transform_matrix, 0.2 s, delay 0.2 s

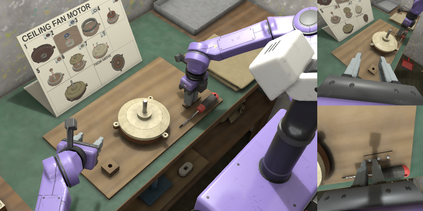R 460 -304 870, 0 0 -100, -2 -100 0, 16. L 485 132 1026, 40 -73 -55, -87 -49 1, 46. Base. Camera -27 532 1924, 39 -53 -75, -74 -66 8
right matrix: 1.000 -0.019 0.000 0.460 -0.019 -1.000 -0.002 -0.304 0.000 0.002 -1.000 0.870; gripper: 0.016
left matrix: 0.277 -0.873 0.401 0.485 -0.479 -0.487 -0.730 0.132 0.833 0.010 -0.553 1.026; gripper: 0.046
base: 0.000 0.000 0.000

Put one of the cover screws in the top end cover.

right matrix: 1.000 -0.020 0.000 0.460 -0.020 -1.000 -0.004 -0.304 0.001 0.004 -1.000 0.866
left matrix: 0.276 -0.873 0.401 0.485 -0.479 -0.487 -0.730 0.132 0.833 0.010 -0.553 1.026
